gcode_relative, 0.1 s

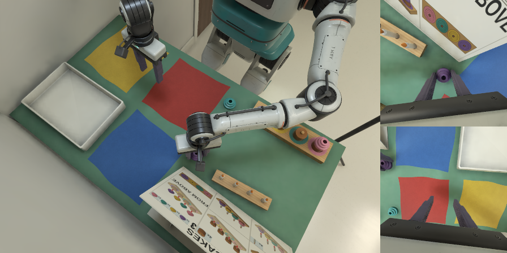R 476 -105 915, 0 0 -100, 0 -100 0, 64. L 571 175 793, 0 0 -100, 77 -64 0, 47. Base. Camera 749 289 1590, -28 -23 -93, -64 77 0

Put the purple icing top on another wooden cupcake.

T2 G91 G1 X0.0 Y0.0 Z3.0 A0.0 B0.0 C0.0 S39.3
